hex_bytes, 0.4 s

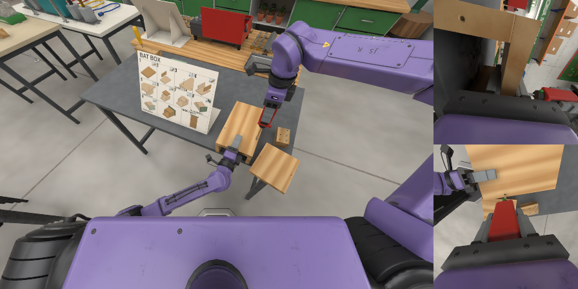R 178 381 344, 4 100 -2, 38 0 92, 46. L 97 557 346, 41 0 91, 0 -100 0, 22. Base. Head 0 60. Camera 636, 0 87 50, 100 0 0

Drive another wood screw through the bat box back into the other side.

7F87E575B8008008009E37F68007E8800800800FF7800800800800800
